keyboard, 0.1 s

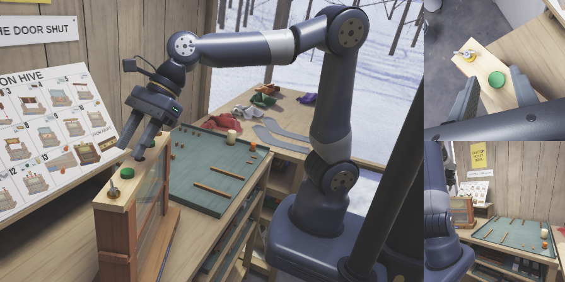R -137 278 519, -40 79 -46, -76 0 65, 41. Base. Camera 639, 4 43 90, 100 -9 0

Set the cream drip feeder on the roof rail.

> d7 r3 w21 i1 e5 l1 z17
